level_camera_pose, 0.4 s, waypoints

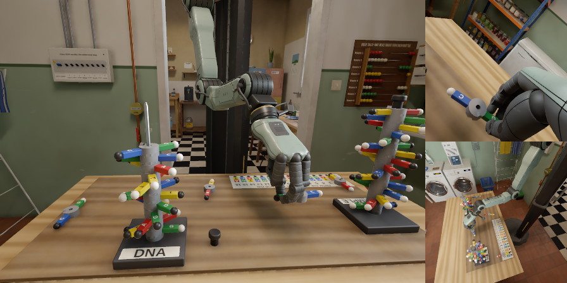R 162 231 424, 1 100 -5, 28 -5 -96, 9, tips 20 42 148, 30 70 150, 8 70 149, -13 50 69. Base. Camera 342, 0 26 96, 100 -1 0
R541558356501600495528495404009t500500500i500500500m500500500r500500500 B500500500

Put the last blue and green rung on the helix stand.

R524537347503600496557495418000t501513496i499494498m500494498r499502499
